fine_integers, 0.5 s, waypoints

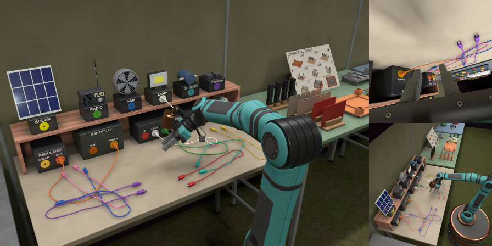R 539 188 118, 13 72 -68, -98 17 -1, 34. Base. Camera -638 446 819, 86 -25 -45, -28 -96 -1
53879,18792,11830,-15588,18520,6704,3422,0,0,0

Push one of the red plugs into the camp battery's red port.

47857,11672,9627,-20299,14837,8830,3422,7,1,-2
